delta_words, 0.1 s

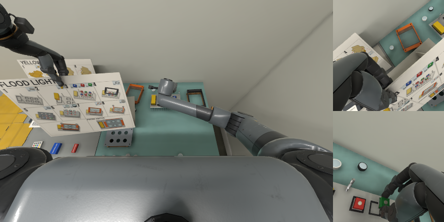R 19 608 456, 1 100 0, 33 0 94, 4, tips 16 33 123, 25 61 125, 6 45 63, -14 43 56. L -384 310 288, 2 86 -50, 4 -50 -86, 0, tips 17 -37 123, 24 -52 125, 6 -50 125, -14 -42 56. Base. Head 0 62. Camera 687, 0 88 47, 100 0 0

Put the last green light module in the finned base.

R left 1 down 19 near 1 tipaway 0 close 4t503512496i499487495m500500500r500500500 L right 1 up 1 tipaway 0t503474488i499514494m500510495r500500500 B500500500 E500500
